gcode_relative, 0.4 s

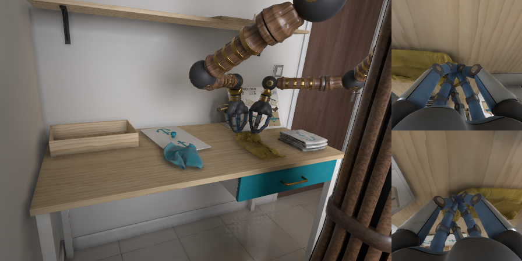R 669 -118 58, 1 17 -99, -70 70 12, 1, tips 0 -7 179, 11 0 178, -1 14 179, -8 3 181. L 692 -1 65, 0 -18 -98, 72 69 -12, 1, tips 0 10 180, 10 1 179, -1 -10 179, -13 -3 181. Base. Camera -416 814 498, 85 -42 -32, -42 -90 7

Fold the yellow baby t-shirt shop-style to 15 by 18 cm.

T1 G91 G1 X-10.1 Y1.5 Z4.3 A0.0 B0.4 C0.0 S0.0
T2 G91 G1 X-12.3 Y0.8 Z6.0 A0.0 B0.0 C0.0 S0.0
